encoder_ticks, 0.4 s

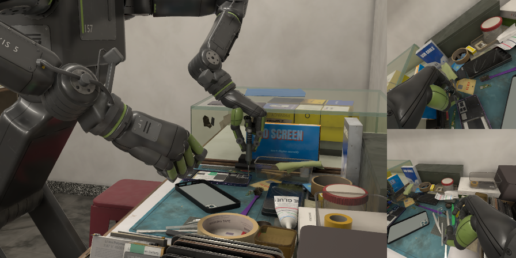R joints 105 86 -144 124 30 -6 92, 370 -243 135, 0 65 -76, 100 0 0, 16, tips 17 25 107, 17 69 108, 6 44 74, -10 40 66, -21 39 59. L joints 92 28 -128 120 -152 70 -56, 435 94 92, 6 -7 -100, -99 -11 -5, 2, tips 17 -34 124, 16 -56 126, 6 -45 62, -10 -44 55, -20 -38 54. Torso joints 450. Base. Camera 609 -901 349, -29 93 -21, 95 30 -1
3238,3023,405,3454,2394,1984,3100,16,17,25,107,17,69,108,6,44,74,-10,40,66,-21,39,59,3091,2368,589,3410,319,2845,1416,2,17,-34,124,16,-56,126,6,-45,62,-10,-44,55,-20,-38,54,450,0,0,2048

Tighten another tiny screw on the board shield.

3236,3023,406,3453,2393,1985,3101,16,17,25,107,17,69,108,6,44,73,-10,40,66,-21,40,59,3033,2283,682,3346,478,3071,1610,0,18,-52,118,20,-36,118,6,-45,62,-10,-44,55,-20,-38,55,450,0,0,2048
